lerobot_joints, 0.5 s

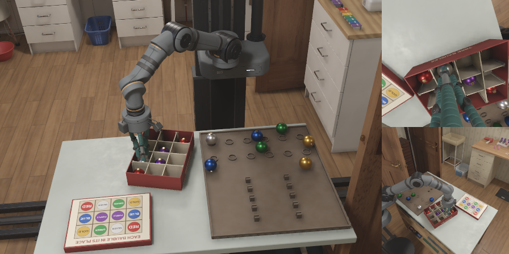R joints 3 46 54 71 -18 65 14, 520 -358 74, 0 1 -100, -99 -15 0, 22. Torso joints 774. Base. Camera 1796 -216 1164, -79 3 -61, 7 100 -4
{"j1.pos": 2.9, "j2.pos": 46.3, "j3.pos": 53.8, "j4.pos": 70.7, "j5.pos": -17.5, "j6.pos": 65.3, "j7.pos": 14.2, "grip.pos": 17, "t1.pos": 773.9, "forward.pos": 0.0, "left.pos": 0.0, "turn_left.pos": 0.0}

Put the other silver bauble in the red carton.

{"j1.pos": -10.1, "j2.pos": 58.4, "j3.pos": 39.9, "j4.pos": 90.7, "j5.pos": -15.2, "j6.pos": 58.1, "j7.pos": 17.3, "grip.pos": 17, "t1.pos": 773.9, "forward.pos": 0.0, "left.pos": 0.1, "turn_left.pos": 0.0}
